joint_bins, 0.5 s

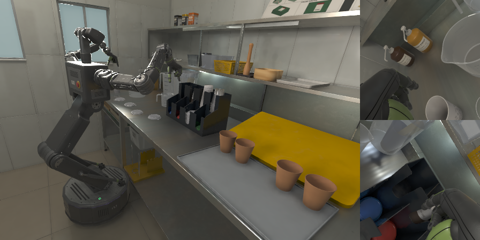R joints 111 87 -72 107 84 -94 10, 396 -469 299, 1 -17 -98, 100 7 0, 62, tips 15 -6 124, 15 99 125, 6 44 74, -10 40 66, -21 39 59. L joints 127 74 -98 93 84 -81 10, 487 445 299, 3 17 -98, -100 9 -1, 69, tips 15 12 123, 15 -101 125, 6 -43 74, -9 -41 66, -21 -39 59. Torso joints 390. Base. Camera -588 -1340 512, 72 59 -36, 65 -76 6

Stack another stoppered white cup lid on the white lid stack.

128 128 128 127 128 128 127 167 128 128 128 128 128 128 128 128 128 128 128 128 128 128 128 128 128 128 128 128 128 129 183 128 128 128 128 128 128 128 128 128 128 128 128 128 128 128 128 128 129 128
